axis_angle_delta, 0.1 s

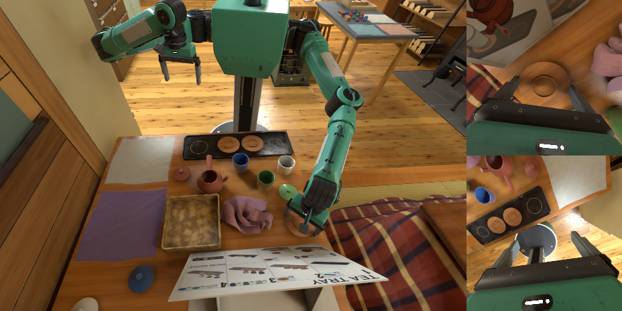R 461 -197 313, 0 0 -100, 0 -100 0, 110. L 793 298 12, 0 0 -100, -50 -87 0, 103. Base. Camera 1134 102 725, -64 -10 -76, -17 98 2

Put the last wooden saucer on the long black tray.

right position: 0.0 0.0 0.0
left position: 0.0 0.0 0.7; rotation: 0.25 0.97 -0.01 0.1; gripper: 10.0
